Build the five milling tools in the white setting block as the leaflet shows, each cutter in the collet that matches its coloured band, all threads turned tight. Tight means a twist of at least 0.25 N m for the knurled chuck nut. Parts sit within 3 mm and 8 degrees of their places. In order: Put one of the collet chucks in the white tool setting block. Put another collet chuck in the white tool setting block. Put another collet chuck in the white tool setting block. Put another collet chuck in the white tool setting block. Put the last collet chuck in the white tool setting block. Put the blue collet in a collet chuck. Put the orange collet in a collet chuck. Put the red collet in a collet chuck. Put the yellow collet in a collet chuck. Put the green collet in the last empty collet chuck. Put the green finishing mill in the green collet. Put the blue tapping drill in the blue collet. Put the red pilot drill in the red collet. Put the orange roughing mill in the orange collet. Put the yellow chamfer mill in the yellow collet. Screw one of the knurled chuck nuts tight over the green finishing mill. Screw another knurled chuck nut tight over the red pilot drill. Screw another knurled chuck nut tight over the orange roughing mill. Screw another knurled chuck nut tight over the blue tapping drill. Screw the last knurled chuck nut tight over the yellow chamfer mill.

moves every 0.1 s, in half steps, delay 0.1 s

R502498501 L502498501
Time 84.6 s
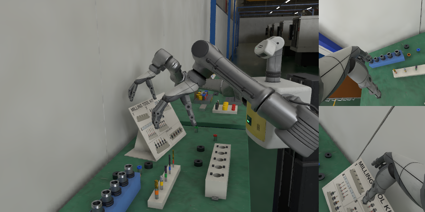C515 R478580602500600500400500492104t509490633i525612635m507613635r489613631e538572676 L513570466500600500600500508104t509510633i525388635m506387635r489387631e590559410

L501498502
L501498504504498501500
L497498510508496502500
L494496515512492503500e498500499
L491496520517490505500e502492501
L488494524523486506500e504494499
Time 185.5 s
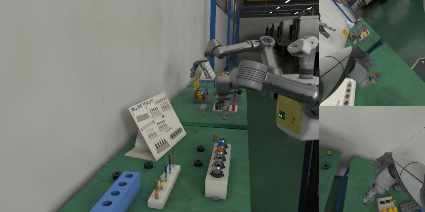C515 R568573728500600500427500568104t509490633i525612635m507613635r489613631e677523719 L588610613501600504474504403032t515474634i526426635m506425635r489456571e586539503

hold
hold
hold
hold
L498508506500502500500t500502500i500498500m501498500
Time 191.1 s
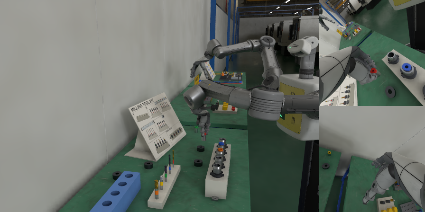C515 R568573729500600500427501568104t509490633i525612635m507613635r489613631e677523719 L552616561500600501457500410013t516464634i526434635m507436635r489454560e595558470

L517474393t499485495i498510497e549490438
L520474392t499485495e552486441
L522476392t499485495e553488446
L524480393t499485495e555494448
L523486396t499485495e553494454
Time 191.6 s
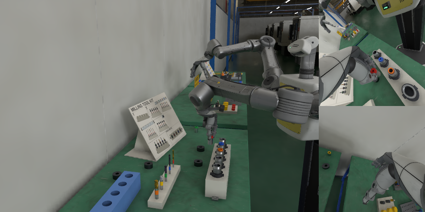C515 R568573729500600500427501568104t509490633i525612635m507613635r489613631e677523719 L556609533499600501457500410013t516464634i525434636m507436635r489454560e610555454

L520498408t499485495
L517508428t498485495
L512518455t498485495
L505522481t498485495m500505498
L501516496t498485495
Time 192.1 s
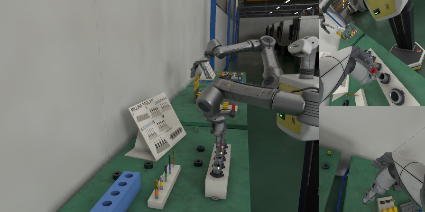C515 R568573729500600500427500568104t509490633i525612635m507613635r489613631e677523719 L560611515500600501457500410013t516464634i525434636m507436635r489454560e618557447

L502504501t498485495
Lt498485495
Lt498485495
Lt498485495
Lt498485495i499511496
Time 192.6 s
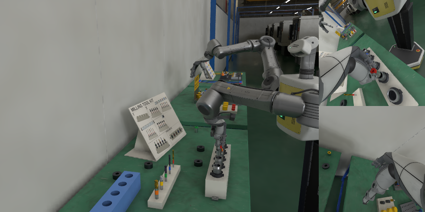C515 R568573729500600500427500568104t509490633i525612635m507613635r489613631e677523719 L560612515500600500457500410013t516464634i525434636m507436635r489454560e618557447

L502500499t497485495
L502504499505500497500t497485495
L501508496507500496500t497485495
L501510496507500496500t497485495
L501510496507500498500t497485495
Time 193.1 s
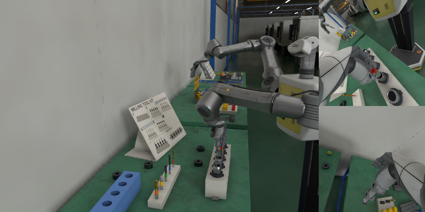C515 R568573729500600500427500568104t509490633i525612635m507613635r489613631e677523719 L560614515502600503457504410012t516464634i527435635m507436635r489454560e618559447

L503510497505500497500t497485495
L502508499t497485495
L502510501t497485495
L502510499t497485495
L502510499t497485495
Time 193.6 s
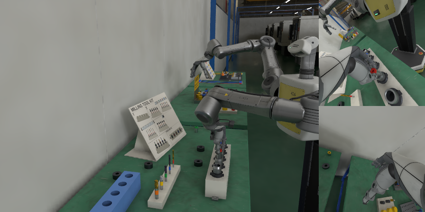C515 R568573729500600500427500568104t509490633i525612635m507613635r489613631e677523719 L560617515504600506458507410012t516464634i527435635m507436635r489454560e618561446

L502508499t497485495
L502510499t497485495
L502510499t497485495
L502510501t497485495
L502508499t497485495i497510497e497496503
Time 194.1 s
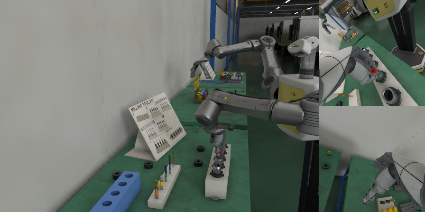C515 R568573729500600500427500568104t509490633i525612635m507613635r489613631e677523719 L560620514504600506458507410012t516464634i527435635m507436635r489454560e617563446

L502508499t497485495e497496503
L502508499t497485495e498504501
L504508499t497485495
Lt497485495
L502498499t497485495
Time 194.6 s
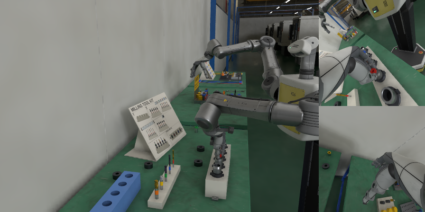C515 R568573729500600500427500568104t509490633i525612635m507613635r489613631e677523719 L560622514504600506458507410013t516464634i526435635m507436635r489454560e617562446

Lt496485495
Lt496485495
Lt496485495
Lt496485495
Lt496485495
Lt497491497i499506498m500503499
Lt500498500i500501500m500501500
Lt500501500i500499500m500499500
hold
Li500499500m500499500
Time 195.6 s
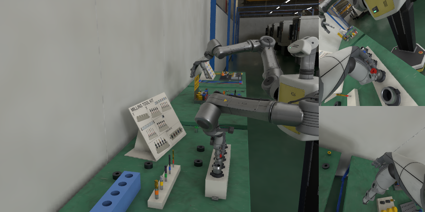C515 R568573729500600500427500568104t509490633i525612635m507613635r489613631e677523719 L560622514504600506458507410016t516466634i526434636m507435635r489454560e617562446

Lt500501500i500499500m500499500
Lt499504500i500496500m500496500
Lt499508500i499491500m500490500r500502504
Li500493500r500503507
Lt499503500m500495500r500503507
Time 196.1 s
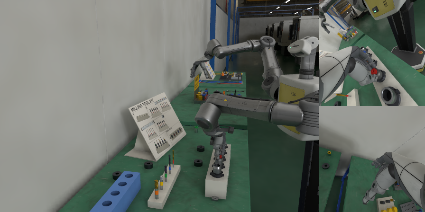C515 R568573729500600500427500568104t509490633i525612635m507613635r489613631e677523719 L560622514504600506458507410028t515472634i526427636m507428635r489455562e617562446

Lr500501506
Lr500500505
L502492499
L502472499
L501448498499500502500
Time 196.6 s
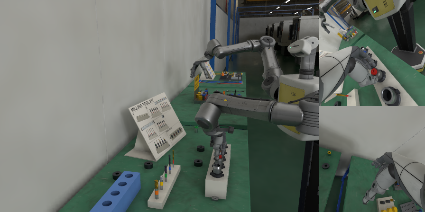C515 R568573729500600500427500568104t509490633i525612635m507613635r489613631e677523719 L560621514504600506458507410032t515473634i526425636m507425635r489457571e618561446

L495426495498500501500
L488412491498500501500e493464513
L481404487498500501500e492458516
L478402482498500501500
L474402481496500501500
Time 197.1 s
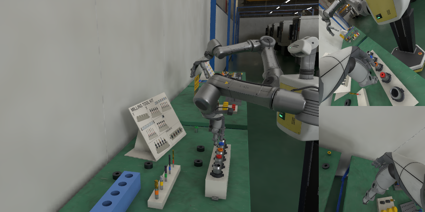C515 R568573729500600500427500568104t509490633i525612635m507613635r489613631e677523719 L556600512502600504458505410032t515473634i526425636m507425635r489457571e617552449

L474404479496500501500
L474402479495500503500e480460530
L474408479e479460534
L477418484498500501500e476466535
L481436485498500501500
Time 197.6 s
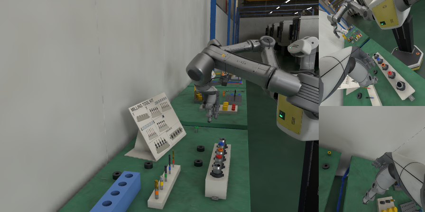C515 R568573729500600500427500568104t509490633i525612635m507613635r489613631e677523719 L549575507501600502458502409032t515473634i526425636m507425635r489457571e612543456

L485460488
L490484489498500501500
L496508493
L499516496
hold
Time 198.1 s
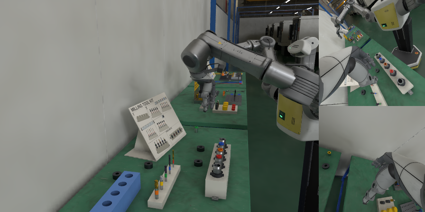C515 R568573729500600500427500568104t509490633i525612635m507613635r489613631e677523719 L545569505500600500457500410032t515473634i526425636m507425635r489457571e610541459

hold
hold
hold
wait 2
Rr499483501
Rr499454491
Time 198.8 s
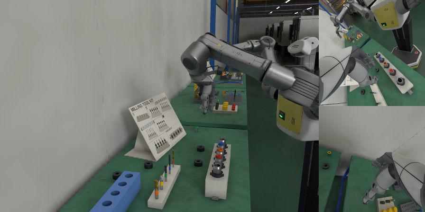C515 R568573729500600500427500568104t509490633i525612635m507613635r488610632e677523719 L545570504500600500457500409032t515473634i526425636m507425635r489457571e610542459

Ri501500500r500434460
Rr501450443
Rr502477452
Rr501497477
Rr501500493
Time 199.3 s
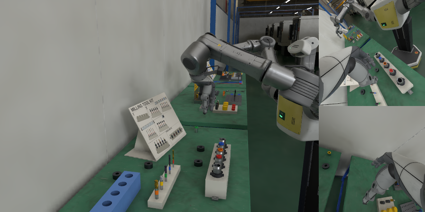C515 R568573729500600500427500568104t509490633i526612635m507613635r489543574e677523719 L545570505500600500457500409032t515473634i526425636m507425635r489457571e610542459

R502498499t500503501i500499501m500499500
R493504496500496500500i500497501m501500500
R482514491500490500500t500508502i500496501m500497500r500500498
R463528484500482500500t500499500i500501500m500499500r500500499
R447540480500474500500t500502500i500500499m500496500
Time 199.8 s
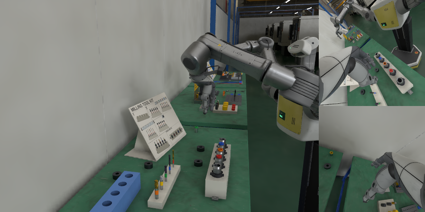C515 R563576727501600500422501563097t509495635i526607637m507611635r490543571e673526722 L545570504500600500457500409032t515473634i526425636m507425635r489457571e610542459

R438548478499470502500t500502499i500501499m500495500
R436550477499468502500i500499499
R438548476499468502500t501503500i500498499m500495500
R437548473499468502500t501504500i500497498m500495500
R437548473501468502500t501505500i500500498m500495500
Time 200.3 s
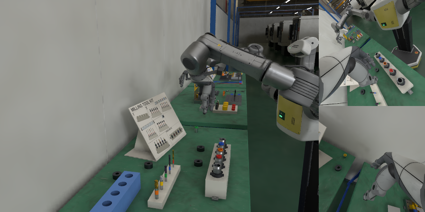C515 R546589721501600499407501538088t510498634i525601638m507604635r490543571e658538728 L545570505500600500457500409032t515473634i526425636m507425635r489457571e610542459

R436550475501470502500i501511497m500495500
R436550477499470502500t501504500m500495500
R436548475499468502500t501504500m500495500
R436548475499468502500t501505500m500495500
R436548475499468502500t501505500m500495500
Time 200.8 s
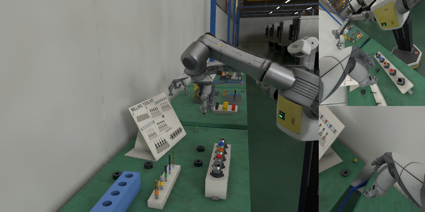C515 R528603715501600500400501510082t511505634i526612635m507596635r490543571e641555732 L545570505500600500457500409032t515473634i526425636m507425635r489457571e610542459

R436548475499470502500t501505500m500495500
R436548475501470502500t501504500m500495500
R436548475502468501500t501504500m500495500
R436548475500468500500t501504500m500495500e425554470
R436548475499470502500t501504500m500495500 Le497500503
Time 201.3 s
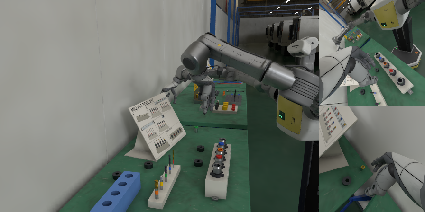C515 R510617709501600499402501480072t512512634i526612635m507588635r490543571e622571727 L545570505500600500457500409032t515473634i526425636m507425635r489457571e610542459

R436548475501470502500t501504500m500495500
R438550476501468502500m500495500
R442554477501468502500t501504500m500496500 L505502497
R445556480501470502500m500496500
R451558481501472502500t500503500m500496500
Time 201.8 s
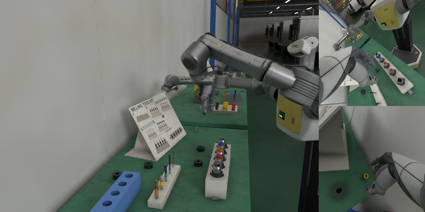C515 R493631704500600500411500453063t513517634i526612635m507581635r490543571e602583715 L545570504500600500457500409032t515473634i526425636m507425635r489457571e611541458

R469550486502478501500t501505500m500495500
R488536491502486501500t499500500i500498501m500499500
R499518496499492502500t500510498i499492502m500495498r500500499
R502504499t500499500i500497500m500499500r500500501
Rt500501500i500497499
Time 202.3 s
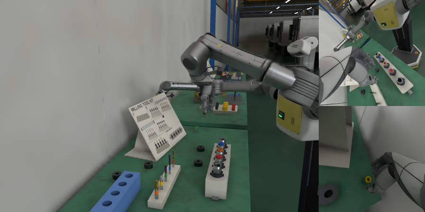C515 R488640702500600499418500443049t514524633i525603637m507576634r490543571e594588707 L545570504500600500457500409032t515473634i526425636m507425635r489457571e611541458

Rt500500501i500499498
Rt500501500i500496498
Rt500502500i500493499
Rt500502500i500492500
Ri500490500
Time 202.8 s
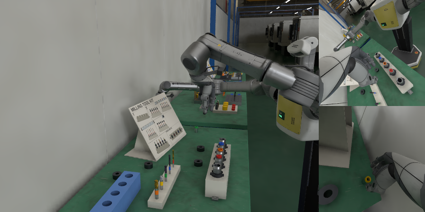C515 R488640702500600499418500443047t514524634i525597635m507577635r490543572e594588707 L545570504500600500457500409032t515473634i526425636m507425635r489457571e611541458

Ri500489500
R504496499i500489500
Ri500489500
Ri500489500
Rt501511498i500496499m500494498r500500498
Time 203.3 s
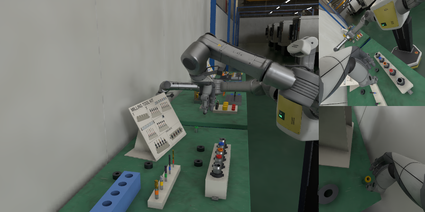C515 R488640702500600499418500443037t514525634i525580635m507577635r490543572e594588707 L545570504500600500457500409032t515473634i526425636m507425635r489457571e611541458

Rt500499500i500499500m501500500r499500500
R502502499t500498500i500499500m500501500
R502512501t499494501r500500501
R502520501
R502520501i500499500
